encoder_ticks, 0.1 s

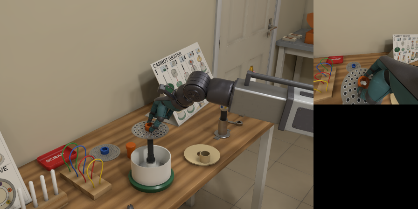R joints -19 97 113 -19 -55 72, 762 217 1093, 30 41 -86, 80 -61 -2, 10, tips 17 25 122, 15 67 123, 7 32 70, -8 29 64, -17 31 56. Torso joints 691. Base. Camera 131 945 1635, 57 -69 -44, -77 -63 -2
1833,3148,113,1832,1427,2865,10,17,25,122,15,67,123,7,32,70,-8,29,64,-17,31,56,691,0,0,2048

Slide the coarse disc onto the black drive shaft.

1834,3147,112,1837,1430,2858,0,18,39,118,17,54,120,7,32,70,-8,29,63,-16,31,57,691,0,0,2048
